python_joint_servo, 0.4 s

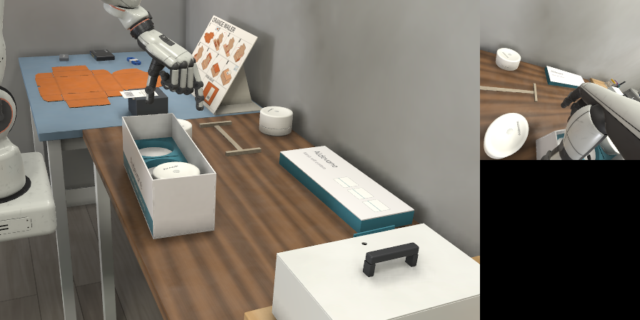R joints -37 7 114 -63 69 80, 537 207 174, -1 -2 -100, 78 -62 1, 84, tips 21 -5 177, 22 139 178, 9 62 105, -14 57 94, -30 56 85. Torso joints 472. Base. Camera 119 -1203 655, 37 84 -41, 92 -38 5
arm.servo_j([-0.653, 0.119, 1.983, -1.094, 1.203, 1.392])
arm.gripper.move(0.084)
arm.move_thumb(0.021, -0.005, 0.177)
arm.move_index(0.022, 0.139, 0.178)
arm.move_middle(0.009, 0.062, 0.105)
arm.move_ring(-0.014, 0.057, 0.094)
arm.move_little(-0.030, 0.056, 0.085)
torso.move(0.472)
base.move(0.000, 0.000, 0.000)

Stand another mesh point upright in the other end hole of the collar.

arm.servo_j([-0.686, 0.202, 1.969, -1.046, 0.867, 1.289])
arm.move_middle(0.009, 0.062, 0.104)
arm.move_ring(-0.014, 0.057, 0.093)
arm.move_little(-0.030, 0.056, 0.084)
